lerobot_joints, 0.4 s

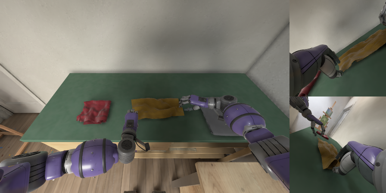R joints 38 36 -25 49 117 -72 -102, 480 -239 169, 19 49 -85, 31 79 52, 27, tips 15 26 125, 21 68 126, 4 68 125, -12 69 122. L joints 34 33 -83 107 -44 -74 96, 403 54 168, 57 0 -82, -82 0 -57, 27, tips 15 -26 125, 21 -68 125, 4 -68 125, -12 -68 121. Torso joints 533. Base. Head 0 49. Camera 89 0 718, 66 0 -75, 0 -100 0
{"right_j1.pos": 38.3, "right_j2.pos": 36.0, "right_j3.pos": -25.3, "right_j4.pos": 48.8, "right_j5.pos": 117.4, "right_j6.pos": -71.6, "right_j7.pos": -101.9, "right_grip.pos": 28, "right_thumb_x.pos": 14.9, "right_thumb_y.pos": 25.8, "right_thumb_z.pos": 124.5, "right_index_x.pos": 20.8, "right_index_y.pos": 68.0, "right_index_z.pos": 125.6, "right_middle_x.pos": 3.8, "right_middle_y.pos": 68.0, "right_middle_z.pos": 125.3, "right_ring_x.pos": -12.4, "right_ring_y.pos": 68.8, "right_ring_z.pos": 121.6, "left_j1.pos": 33.7, "left_j2.pos": 32.8, "left_j3.pos": -82.5, "left_j4.pos": 107.4, "left_j5.pos": -44.4, "left_j6.pos": -74.2, "left_j7.pos": 96.4, "left_grip.pos": 28, "left_thumb_x.pos": 14.9, "left_thumb_y.pos": -26.0, "left_thumb_z.pos": 124.6, "left_index_x.pos": 20.6, "left_index_y.pos": -67.9, "left_index_z.pos": 125.4, "left_middle_x.pos": 4.0, "left_middle_y.pos": -68.0, "left_middle_z.pos": 125.3, "left_ring_x.pos": -12.4, "left_ring_y.pos": -68.3, "left_ring_z.pos": 121.3, "t1.pos": 533.3, "forward.pos": 0.0, "left.pos": 0.0, "turn_left.pos": 0.0, "pan.pos": 0.0, "tilt.pos": 48.8}

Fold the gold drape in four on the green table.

{"right_j1.pos": 42.4, "right_j2.pos": 35.7, "right_j3.pos": -25.6, "right_j4.pos": 42.1, "right_j5.pos": 117.3, "right_j6.pos": -75.4, "right_j7.pos": -104.1, "right_grip.pos": 39, "right_thumb_x.pos": 14.9, "right_thumb_y.pos": 21.1, "right_thumb_z.pos": 124.6, "right_index_x.pos": 20.9, "right_index_y.pos": 73.0, "right_index_z.pos": 125.6, "right_middle_x.pos": 3.8, "right_middle_y.pos": 72.8, "right_middle_z.pos": 125.3, "right_ring_x.pos": -12.5, "right_ring_y.pos": 73.2, "right_ring_z.pos": 121.5, "left_j1.pos": 34.2, "left_j2.pos": 38.8, "left_j3.pos": -82.3, "left_j4.pos": 118.7, "left_j5.pos": -42.2, "left_j6.pos": -78.1, "left_j7.pos": 92.6, "left_grip.pos": 31, "left_thumb_x.pos": 14.9, "left_thumb_y.pos": -24.3, "left_thumb_z.pos": 124.8, "left_index_x.pos": 20.5, "left_index_y.pos": -69.5, "left_index_z.pos": 125.4, "left_middle_x.pos": 4.1, "left_middle_y.pos": -69.6, "left_middle_z.pos": 125.3, "left_ring_x.pos": -12.4, "left_ring_y.pos": -69.6, "left_ring_z.pos": 121.3, "t1.pos": 533.0, "forward.pos": 0.0, "left.pos": 0.1, "turn_left.pos": 0.0, "pan.pos": 0.1, "tilt.pos": 48.8}
